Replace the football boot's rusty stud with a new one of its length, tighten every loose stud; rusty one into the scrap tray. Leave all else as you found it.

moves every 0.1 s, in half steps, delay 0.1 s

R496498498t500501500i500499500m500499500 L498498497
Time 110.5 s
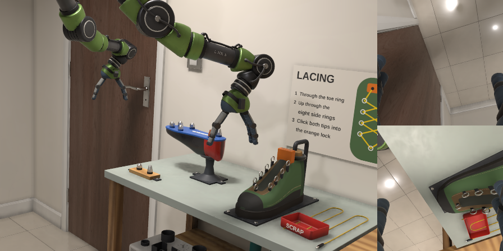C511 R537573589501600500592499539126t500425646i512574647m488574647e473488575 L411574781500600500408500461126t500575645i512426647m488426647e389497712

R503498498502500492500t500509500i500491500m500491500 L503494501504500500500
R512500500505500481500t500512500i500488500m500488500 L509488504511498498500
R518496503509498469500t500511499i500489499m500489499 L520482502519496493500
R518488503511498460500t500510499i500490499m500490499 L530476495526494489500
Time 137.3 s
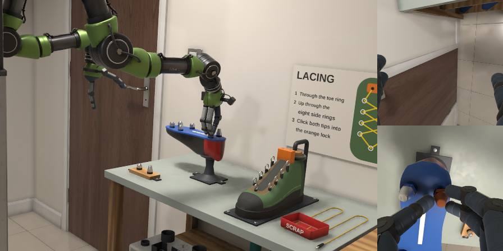C511 R524578646500600500451500413011t500485645i512514646m488512647e444512583 L422561704543585532432553449126t500575645i512426647m488426647e341513644

R497500499500428500500t500501500i500499500m500499500
R497498499500400500500t500504498i500497498m500498498
R496498498500382500500i500497498m500497498
R497498499501370502500t500505498i500496499m500497499
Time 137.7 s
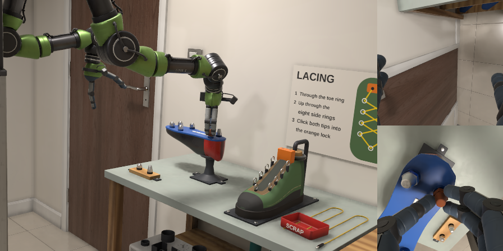C511 R523578646500600499497499400007t500486645i512512646m488510646e448510584 L422561704543585532432553449126t500575645i512426647m488426647e341513644

R499498498501366502500t500505499i500496500m500497500
R498498497500366500500t500505499i500495499
R498498497500366500500t500506498i500495498m500497499
R496500498499366498500t500508497i500494498m500496499
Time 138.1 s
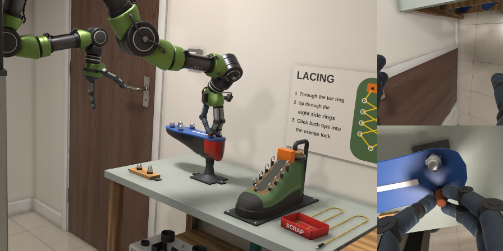C511 R523578646501600500571499430005t500487645i512511646m488508646e461502590 L422561704543585532432553449126t500575645i512426647m488426647e341513644

R497498499499366498500m500495498
R496498498500366496500t500509496i500493497m500494498
R498498497500366496500
R499500498501366497500i500492497
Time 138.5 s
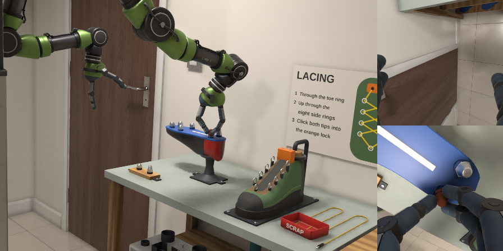C511 R523578645503600501600497505004t500488644i512511646m488508645e471491600 L422561704543585532432553449126t500575645i512426647m488426647e341513644

R499498498499364498500
R499498498499364498500
R497498499497364499500
R497500499497364499500
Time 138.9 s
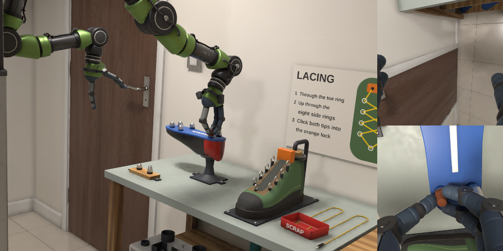C511 R524578645501600504564496577004t500488644i512511646m488508646e472486607 L422561704543585532432553449126t500575645i512426647m488426647e341513644

R497500499496364498500
R497500499496364498500
R497500499496364498500
R496500500496364498500
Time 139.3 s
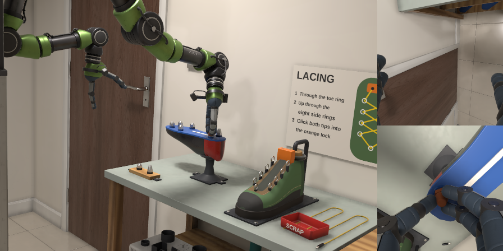C511 R524578645499600502486497599004t500488644i512511646m488508646e462495606 L422561704543585532432553449126t500575645i512426647m488426647e341513644

R496500500498364497500
R494500499500364496500
R496500498500364496500
R496500498501364497500
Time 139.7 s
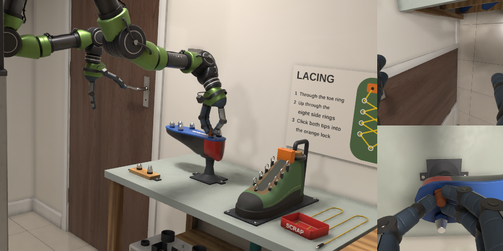C511 R524578646498600501417498556004t500487644i512510646m488507645e450505597 L422561705543585531432553449126t500575645i512426647m488426647e341513644

R496500498501368497500
R498498497502388496500
R499498498502414496500
R499498498502448496500
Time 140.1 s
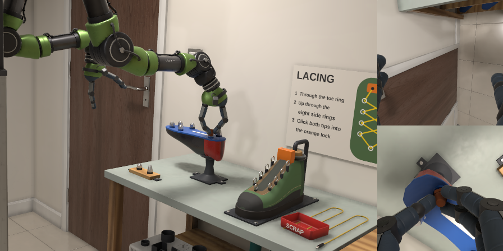C511 R524578646498600500401498484004t500487645i512510646m488507645e443511588 L422561705543585532432553449126t500575645i512426647m488426647e341513644

hold
hold
hold
hold
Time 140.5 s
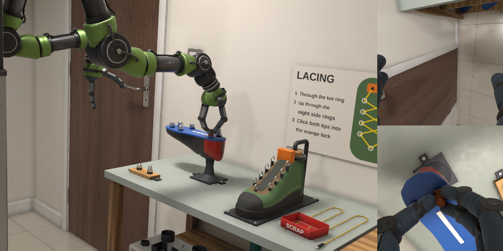C511 R524578646499600500405499469004t500487645i512510646m488507645e441512585 L422561704543585532432553449126t500575645i512426647m488426647e341513644

Rt500505499i500497499m500497499
R498500497501504497500t500499500i500499500m500499500
R498500497501512497500t500498500i500501500m500502500
R498500497500528500500t500497500i500503500m500503500
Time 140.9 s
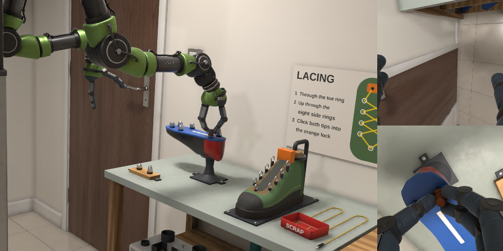C511 R524578646500600500405500470005t500486645i512510646m488507646e441512585 L422561705543585532432553449126t500575645i512426647m488426647e341513644

R500498496500562500500t500497500i500504500m500505500
R500498496500598500500t500494500i500507500m500511501
R501496497499622498500t500494500i500506500m500513501
R500496500499632498500t500496500i500505500
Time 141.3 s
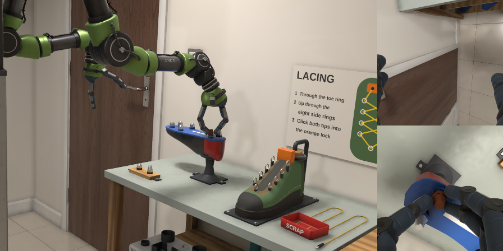C511 R524578645498600500401498512016t500481645i512515646m488514646e443511588 L422561704543585532432553449126t500575645i512426647m488426647e341513644

R500496500499636498500t500500501m500504501
R500496500499636498500t500501500
R499496498500636500500t500501500
R499496498501636502500m500499500
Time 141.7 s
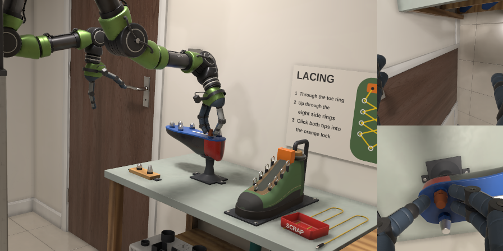C511 R524578645500600501442499582023t500479645i512519646m488520647e452504599 L422561705543585532432553449126t500575645i512426647m488426647e341513644

R498498497501638502500
R498498497503638501500
R497498495503636501500
R496496498503636501500
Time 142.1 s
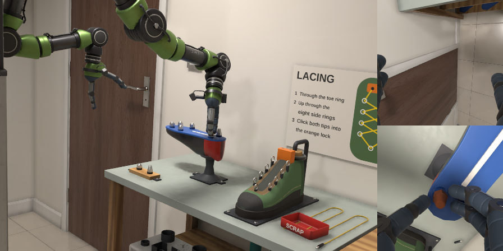C511 R523578645501600503523497597023t500479645i512519646m488520647e465492607 L422561705543585532432553449126t500575645i512426647m488426647e341513644

R496496498501636502500
R496496498500636500500
R498498497499636503500
R498498497499636503500
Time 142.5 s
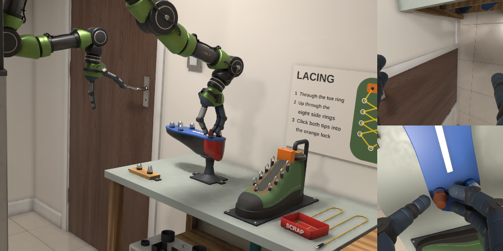C511 R523578646503600502588496547023t500479645i512519646m488519647e473486607 L422561704543585532432553449126t500575645i512426647m488426647e341513644

R499496498500638504500
R497496499500638504500
R497496499502638503500
R497498499504636502500
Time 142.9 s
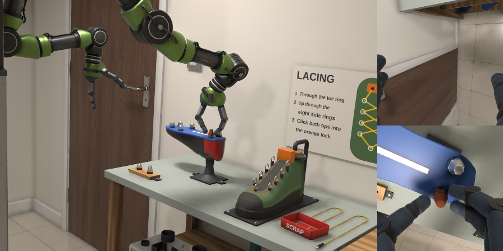C511 R524578646502600499594498465023t500479645i512519646m488519647e470493598 L422561704543585532432553449126t500575645i512426647m488426647e341513644

R497500499504636502500
R497498499503636501500
R497498499502636499500
R497498499502636499500
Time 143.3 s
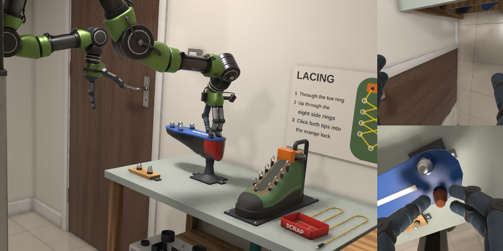C511 R524578646500600499535499406023t500479645i512519646m488519647e458505588 L422561704543585532432553449126t500575645i512426647m488426647e341513644

R499498498502632499500
R499498498502628499500
R498498501502594499500
R499498503502552499500
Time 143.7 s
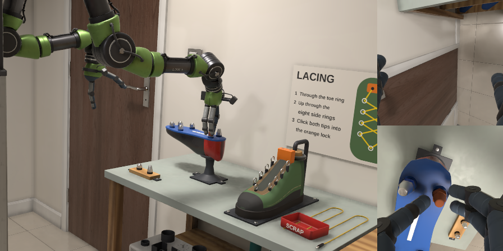C511 R524578645499600500457499410023t500479645i512519646m488519647e445511583 L422561704543585532432553449126t500575645i512426647m488426647e341513644

hold
R499500498
hold
hold
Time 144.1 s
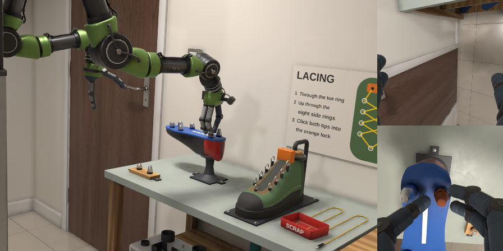C511 R524578646500600501445500417023t500479645i512519646m488519647e443512583 L422561704543585532432553449126t500575645i512426647m488426647e341513644

hold
R497500499500498500500t500505500i500496500m500495500
R497500499500496500500
R499500498500494500500m500495500
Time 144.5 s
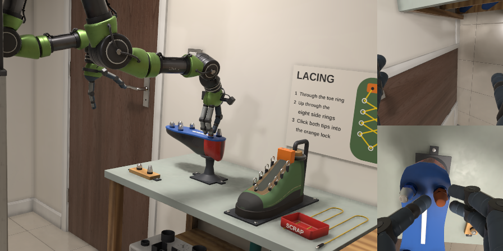C511 R524578646500600500445500416018t500482645i512517646m488517647e443512582 L422561704543585532432553449126t500575645i512426647m488426647e341513644

R499500498500492500500t500505500i500496500m500495500
R499500498500486500500i500496500m500495500
R497500499500472500500t500504500
R497500499500450500500t500501499i500501500m500499499
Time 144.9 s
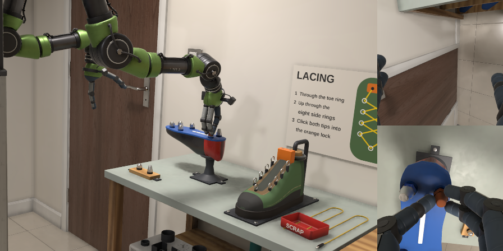C511 R524578646500600500451500413009t500486646i512513646m488512647e444512583 L422561704543585532432553449126t500575645i512426647m488426647e341513644

R497500499500426500500t500504498i500498499m500497498
R496498498500400500500t500508496i500495498m500495497
R496498498500382500500t500509496m500495498
R496498498502370499500t500509496i500495498m500495498
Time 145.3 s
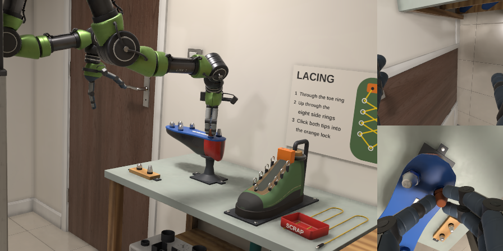C511 R523578646500600499497499400006t500487645i512511645m488509645e448510584 L422561704543585532432553449126t500575645i512426647m488426647e341513644

R496498498502366499500t500509496m500496499
R498498497500366500500t500509497
R498498497500366500500
R499498498497366499500
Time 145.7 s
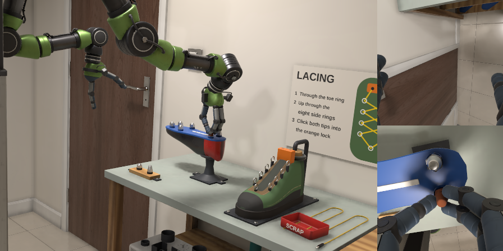C511 R523578646501600500571499430004t500488644i512511645m488508645e461503590 L422561704543585532432553449126t500575645i512426647m488426647e341513644

R499498498499366498500
R498498497498366497500
R498498497500366496500
R499498498501366497500
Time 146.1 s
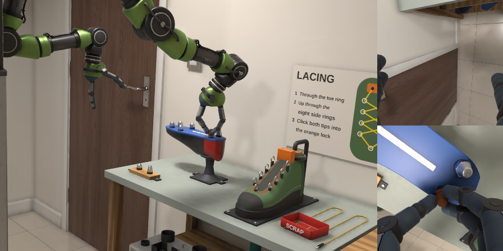C511 R523578645502600501600497505004t500489644i512511645m488508645e472491600 L422561704543585532432553449126t500575645i512426647m488426647e341513644

R499498498499364498500
R499498498499364498500i500494498
R499498498499364498500
R500498500497364499500
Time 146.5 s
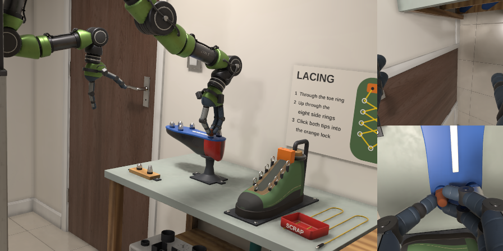C511 R523578645502600503564496577004t500489644i512511645m488509645e472486607 L422561704543585532432553449126t500575645i512426647m488426647e341513644

R498500501496364498500
R498500501494364499500
R497500502496364498500
R496500500496364498500
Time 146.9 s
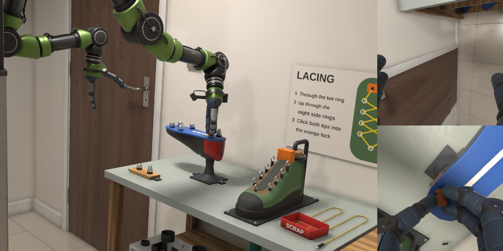C511 R524578645499600502486498599004t500489644i512511645m488509645e462495606 L422561704543585532432553449126t500575645i512426647m488426647e341513644

R496498500498364497500
R496500500500364496500
R496500500501364497500
R494500499501364497500
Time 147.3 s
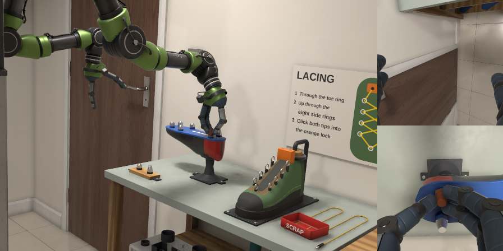C511 R524578645498600501417498556004t500488645i512511645m488508645e450505597 L422561705543585531432553449126t500575645i512426647m488426647e341513644

R494500499501368497500
R496498498502388496500
R496498498502414496500
R499498498502448496500
